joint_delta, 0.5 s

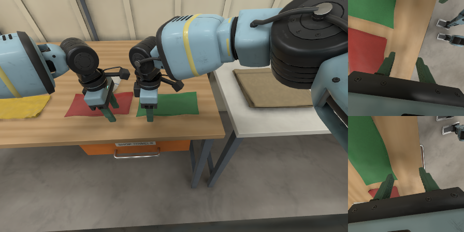R joints 130 -5 -121 66 -60 63 150, 549 58 914, 2 9 -100, -100 -1 -2, 60. L joints 119 37 -102 91 96 -76 -37, 549 185 916, 1 -10 -100, -100 0 -1, 50. Torso joints 422. Base. Head -3 50. Camera 181 -5 1325, 64 -3 -77, -5 -100 0

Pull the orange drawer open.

R497496500492501503497500 L499500500496501501496500 B426443501
